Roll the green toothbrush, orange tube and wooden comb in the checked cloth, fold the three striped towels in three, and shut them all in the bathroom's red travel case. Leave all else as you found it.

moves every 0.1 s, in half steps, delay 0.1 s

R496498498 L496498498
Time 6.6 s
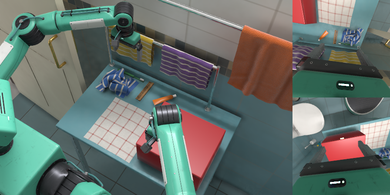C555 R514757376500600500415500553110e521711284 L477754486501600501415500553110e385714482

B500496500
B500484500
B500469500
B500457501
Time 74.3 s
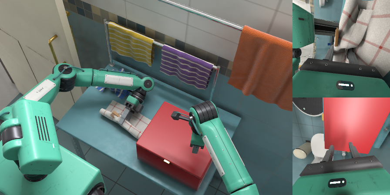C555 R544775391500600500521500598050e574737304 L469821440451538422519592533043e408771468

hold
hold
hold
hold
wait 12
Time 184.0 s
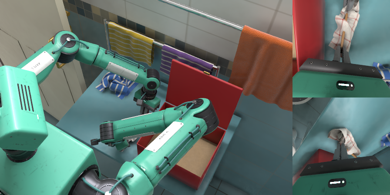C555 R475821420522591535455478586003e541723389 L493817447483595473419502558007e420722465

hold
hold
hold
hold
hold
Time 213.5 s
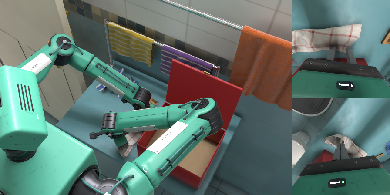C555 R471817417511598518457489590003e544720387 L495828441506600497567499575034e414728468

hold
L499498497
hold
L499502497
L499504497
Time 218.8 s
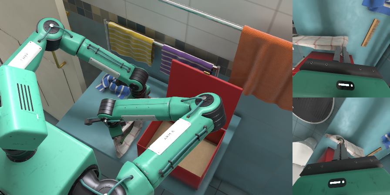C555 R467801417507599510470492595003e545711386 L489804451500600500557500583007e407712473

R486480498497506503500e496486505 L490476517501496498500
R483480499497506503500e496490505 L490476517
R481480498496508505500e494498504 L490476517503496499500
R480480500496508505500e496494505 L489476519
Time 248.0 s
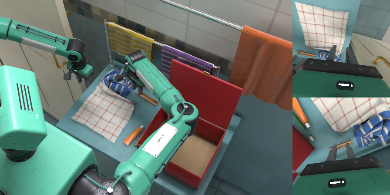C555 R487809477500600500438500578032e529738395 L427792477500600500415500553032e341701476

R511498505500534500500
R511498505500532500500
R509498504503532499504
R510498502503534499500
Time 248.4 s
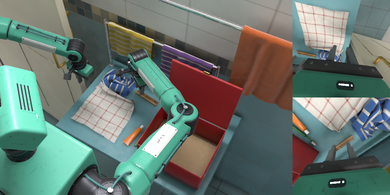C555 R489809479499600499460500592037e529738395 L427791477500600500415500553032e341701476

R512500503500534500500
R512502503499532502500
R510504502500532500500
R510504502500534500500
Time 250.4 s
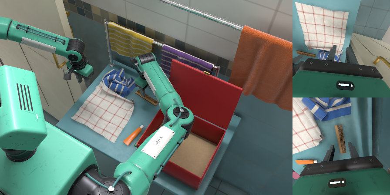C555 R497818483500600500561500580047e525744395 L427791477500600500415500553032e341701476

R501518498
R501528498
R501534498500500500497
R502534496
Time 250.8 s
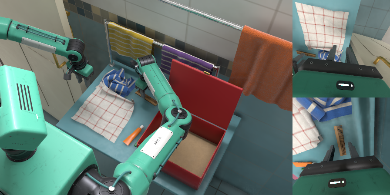C555 R497823483500600500561500580047e524746396 L427791477500600500415500553032e341701476

R502528496503502499500
R501520498
R501514498
R501506498
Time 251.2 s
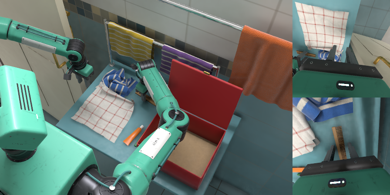C555 R497829483500600500561500579044e522749396 L427791477500600500415500553032e341701476

hold
hold
R500498496500500500497
hold
R499498497500500500497
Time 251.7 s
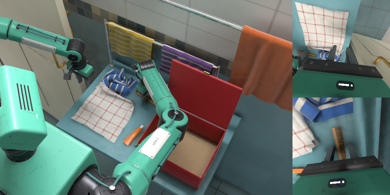C555 R497830483500600500561500579042e521750396 L427791477500600500415500553032e341701476

R501498498500500500497
R502498496500500500497
R502498496500500500497
R500498496500500500497
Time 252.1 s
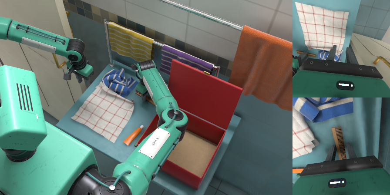C555 R497830483500600500561500579036e521750396 L427792477500600500415500553032e341701476

R499498497500500500497
R499498497500500500497
R501496498500500500497
R502496496500500500497
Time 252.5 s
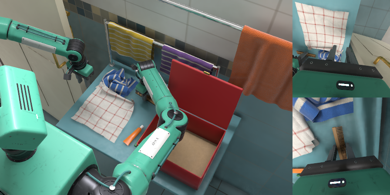C555 R497830483500600500561500579030e520750396 L427791477500600500415500553032e341701476

R502498496502500501497
hold
R499498497500500500497
R499498497
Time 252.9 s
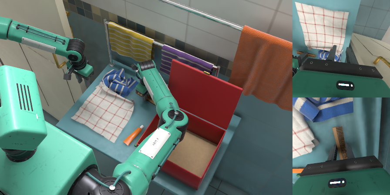C555 R497830483500600500561500579028e521750396 L427791477500600500415500553032e341701476

hold
hold
R502480496 L482496485
R500460496500498500500 L462494476
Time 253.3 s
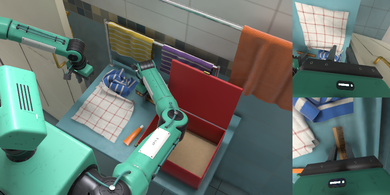C555 R497830483500600500561500579028e521750396 L426792477500600500415500553032e341701476

R495444496 L446492469
R492440494500496500500 L439492466
R486452487500496500500 L446494469499498502500e454500481
R473466481500496500500e508496497 L457496474e465498486
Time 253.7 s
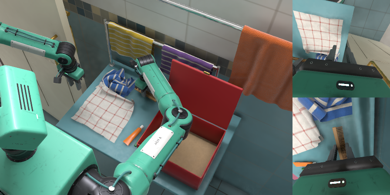C555 R496820483500600500560500580028e525745395 L416791471501600500415500553032e329702472

R454476470500494500500 L464498477
R435482460499494502500 L467498481
R423484452500494500500 L470498484
R419490450500494500500 L472498485
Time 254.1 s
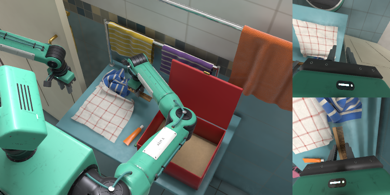C555 R487814477500600500557500582028e527744394 L407790466500600500415500552032e321702468

R425494457499494502500 L476498485
R431500462499494502500 L481498485
R432506465500494500500 L482500485e474518488
R432512465 L482500487e477522487
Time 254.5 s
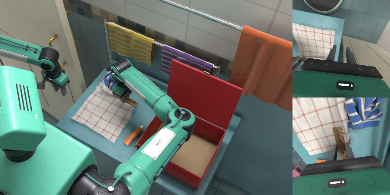C555 R470813468500600501553500585028e526746394 L402790464500600500415500552032e315703465

R432516465498496499500 L480502486
R433520468497496501500 L484500486
R442522474499496502500 L488500488
R448524474 L492502490
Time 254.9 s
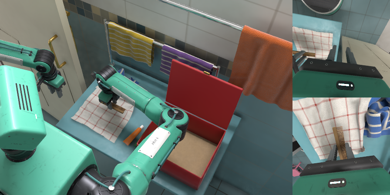C555 R455817462500600500550500586028e521749396 L398791461500600500415500552032e310707462

R461518480 L494502493
R473512488500498500500 L496500494
R488506492
hold
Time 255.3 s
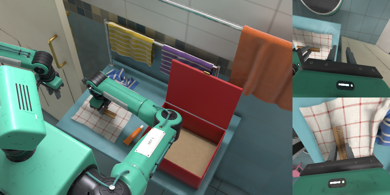C555 R446821458500600500549500587028e516752397 L396792460500600500415500552032e309707461

hold
R500504500502500501500
R501510503
R503518503
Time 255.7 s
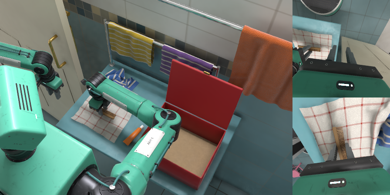C555 R446822458500600500548500587028e516752397 L396792460500600500415500552032e309707461

R504520506500502500500
R504520506
R505518504
R503514503
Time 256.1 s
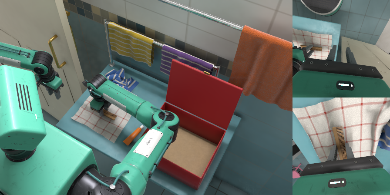C555 R446827460500600500549500587028e514754397 L396792460500600500415500552032e309707461

R502508501502500501500
hold
R501500498
hold
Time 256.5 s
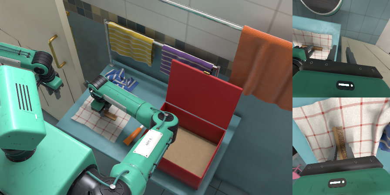C555 R447829460500600500549500587028e514755397 L396792460500600500415500552032e309707461

hold
R502498496500502500511
hold
hold
hold
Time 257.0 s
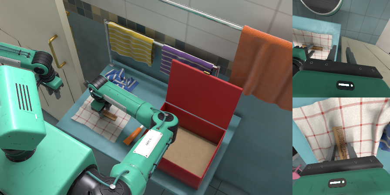C555 R447829460500600500550500587039e513755397 L396792460500600500415500552032e309707461

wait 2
R501482498
R501464498501498498500
R501452498
R501448498500498500500
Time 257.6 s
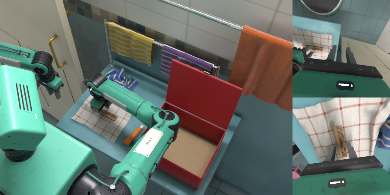C555 R447824460500600501549499587039e514754397 L396792460500600500415500552032e309707461

R504454495500494500500
R510466492500490500500
R518472489500484500500
R524476485500476500497
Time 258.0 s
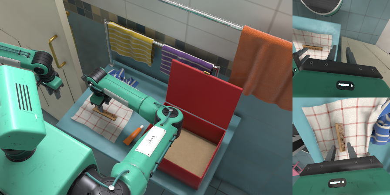C555 R448816459500600501544499590039e517749398 L396792460500600500415500552032e309707461

R531476481500470500500e529490489
R534478478500466500500
R538482475500464500500
R538484475498464499500
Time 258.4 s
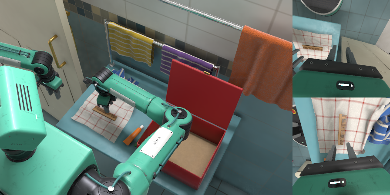C555 R455811456500600501522499598036e524746395 L396792460500600500415500552032e309707461

R538486475498462499500
R537488477500464500500
R536490479500466500500
R532490482500468500497
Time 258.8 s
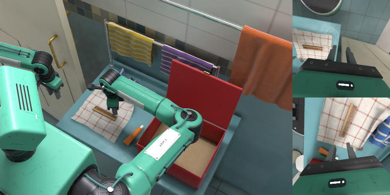C555 R463809451500600501495500600036e533742391 L396792460500600500415500552032e308707461

R527492484500470500500
R527494484498472499500
R526494486496474498500
R525492487497474497500
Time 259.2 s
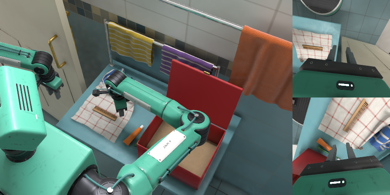C555 R469807448501600500472501596033e538739387 L396792460500600500415500552032e308707461

R525492487497472497500
R525494487495472496500
R527496488494472495500
R526496490494472495500
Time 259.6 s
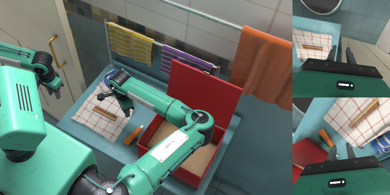C555 R475806446504600497453505588033e541737386 L396792460500600500415500552032e308707461

R526494492494472493500
R524494491493472492500
R524496491493472492500
R523498493493472492497
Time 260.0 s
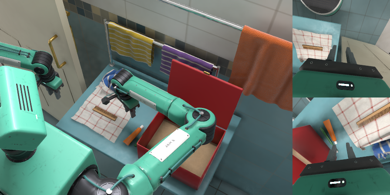C555 R480805444510599493436512576033e542733386 L396792460500600500415500552032e308707461

R522498495493474492500
R518498495492478494500
R513498495495482496500
R511498496497488497500
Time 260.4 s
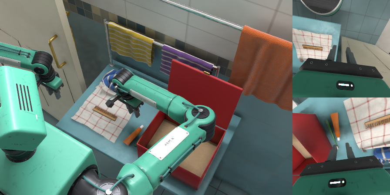C555 R485805444516598490424519562030e542731387 L396792460500600500415500552032e308707461

hold
hold
hold
R514502502497498497500
R529508509494494493500
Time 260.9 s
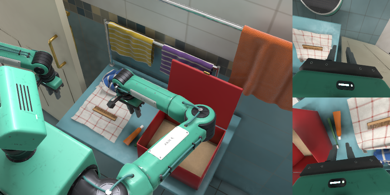C555 R485805443518598489422521559030e542730387 L396792460500600500415500552032e308707461

R542518514493494490500
R550524516492494490497
R547530512492494490500
R540534509493494490500
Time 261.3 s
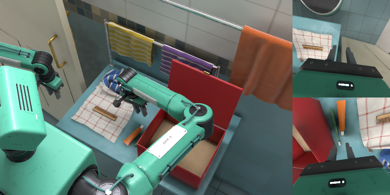C555 R494809447525596485421529554027e540730388 L396792460500600500415500552032e308707461

R533538504
R529540500
R521540496
R513538495500500500500
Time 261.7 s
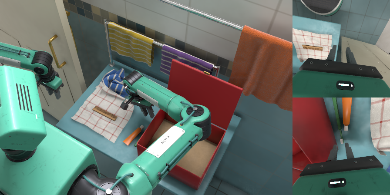C555 R501818448529594482421534551027e539733389 L396792460500600500415500552032e308707461

R508530497
R503522497
R503510497
hold
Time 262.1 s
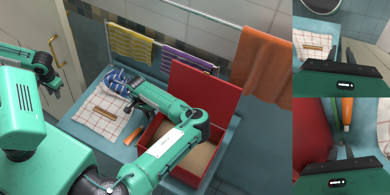C555 R503825448529594482421534551027e538737388 L396792460500600500415500552032e308707461

R501498498
hold
hold
hold
R500502496
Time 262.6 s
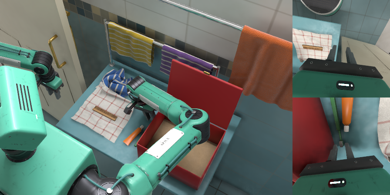C555 R504825448529594482421534551027e538737388 L396792460500600500415500552032e308707461

R499506493500500500497
R499508493
R499508493
R499508493
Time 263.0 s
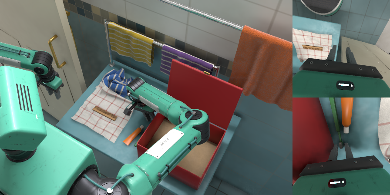C555 R503827447529594482421534551024e538738388 L396792460500600500415500552032e308707461

R499506493
R498504495
hold
hold
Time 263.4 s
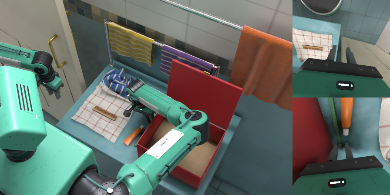C555 R503828446529594482421534551024e538739388 L396792460500600500415500552032e308707461

hold
R502498496501500498496
R502500496
R501500498500500500496
hold
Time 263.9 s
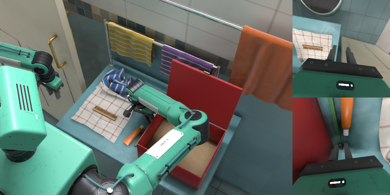C555 R503828446530594482421535551020e538739388 L396792460500600500415500552032e308707461

R501498498500500500496
hold
R502500496502500501497
hold
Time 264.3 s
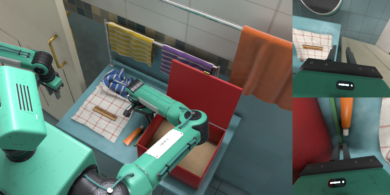C555 R503828447530594482421535551012e538739388 L396792460500600500415500552032e308707461

hold
R502502496
R502502496500500500497
R502500496500500500506
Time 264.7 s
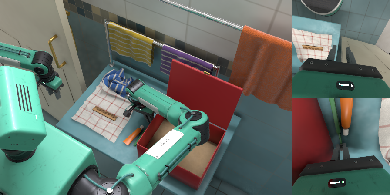C555 R503828447529594483421534551010e538739388 L396792460500600500415500552032e308707461

R502496496498500499506
R502486496
R498474499
R497468501500502500500
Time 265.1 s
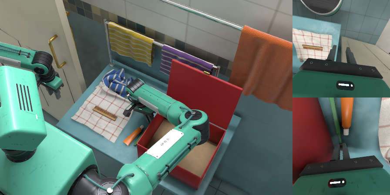C555 R503827446530594482421535550010e538738388 L396792460500600500415500552032e308708461

R495466502
R491466500501504503500
R488468501503506503500
R488470501505506504500
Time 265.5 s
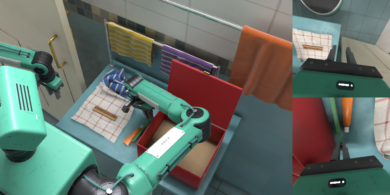C555 R501820447529594482422534552010e539735388 L396792460500600500415500552032e308707461

R487474501505506504500
R487476501505508504500
R489482500505508502500
R492488499505504502500
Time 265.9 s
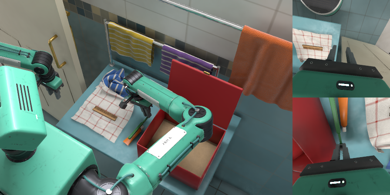C555 R499815448525595483424530557010e540733388 L396792460500600500415500552032e308707461

R496494498
hold
hold
hold
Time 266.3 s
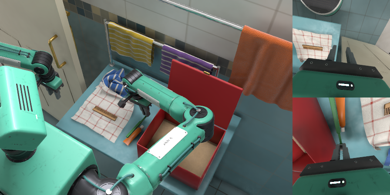C555 R498813448524596485424528559010e541732387 L396792460500600500415500552032e308707461

R492496499502508501500
R485494500505516502500
R478492501507522503500
R471492500509526504500
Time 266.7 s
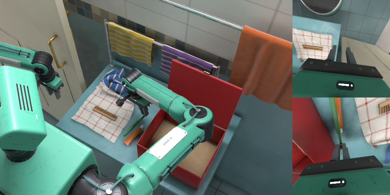C555 R495813449522597486429525566010e541732387 L396792460500600500415500552032e308707461

R470492499511528505500
R470492499511528505500
R471494500509530504500
R471494502509530504500
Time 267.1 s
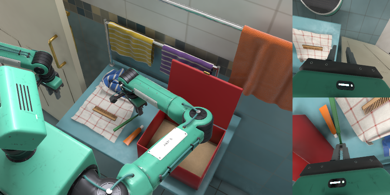C555 R489811449516598489444518581010e540734387 L396792460500600500415500552032e308707461

R470496499509528504500
R470498498507528503500
R470498498507528503500
R472496498507528503500
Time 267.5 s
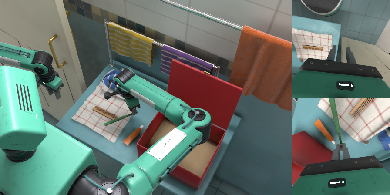C555 R482811450511599492463512592010e539736388 L396792460500600500415500552032e308707461

R472498498505528502500
R470500498505528502500
R471502496505528502500
R473504497505528502500
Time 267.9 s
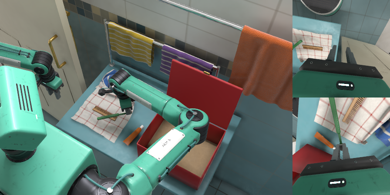C555 R476811450508600495483507598010e537738389 L396792460500600500415500552032e308707461

R473506497505528502500
R473508497505528502500
R474510495505530504500
R474512495505530504500
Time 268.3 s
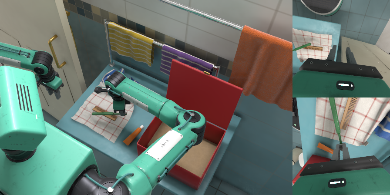C555 R470813449505600497505503600010e535742389 L396792460500600500415500552032e308707461

R474514495503530503500
R475516493503530503500
R475518493504530502500
R475520493504530502500
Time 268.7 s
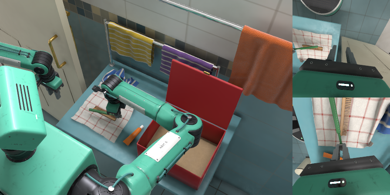C555 R464817449502600499528501596010e533746389 L396792460500600500415500552032e308707461

R476518494503528503500
R480516495501524503500
R485512495501518503500
R491508496501512503500
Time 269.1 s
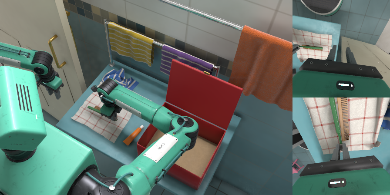C555 R459821448501600499546500589010e530751389 L396792460500600500415500552032e308707461

R495502496502506501500
R499498497500502500500
R499498497
hold
